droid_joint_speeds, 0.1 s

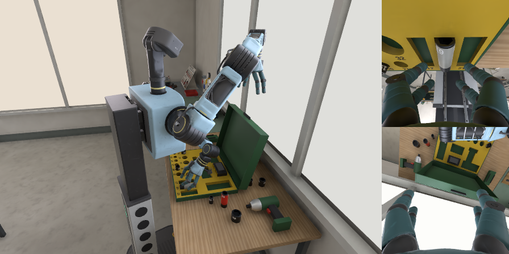R joints 143 9 -127 63 -34 97 130, 491 -75 533, 0 0 -100, 0 100 0, 112, tips 19 -66 131, 19 66 131, -19 66 131, -19 -66 131. L joints 45 4 -95 92 79 -96 163, 153 -29 64, -56 20 -80, -33 -94 0, 66, tips 18 42 131, 19 -41 131, -19 -29 130, -19 29 130. Torso joints 777. Base. Camera -221 -790 812, 42 79 -45, 88 -48 -1

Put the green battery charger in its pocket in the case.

[0.00, 0.00, 0.00, 0.00, 0.00, 0.00, 0.00, 0.00, 0.000, 0.000, 0.000, 0.000, 0.000, 0.000, 0.000, 0.000, 0.000, 0.000, 0.000, 0.000, 0.21, 0.25, 0.14, 0.41, 0.10, -0.16, -0.40, 0.16, -0.004, -0.018, 0.003, 0.000, 0.014, 0.003, 0.000, 0.000, 0.000, 0.000, 0.000, 0.000, 0.000, 0.000, 0.000, 0.00]
